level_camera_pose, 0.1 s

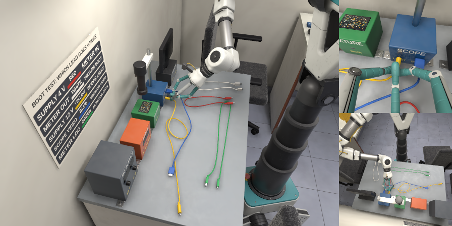R 13 792 866, -65 76 3, 43 33 84, 10, tips 0 -5 197, 0 8 195, 18 -10 178. Base. Camera 1635, 0 71 70, 100 0 0
R503698467435576503543533584010t500500500i500500500m500500500 B500500500

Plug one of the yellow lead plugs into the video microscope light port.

R501698468435575504543533584007t500507498i494487495
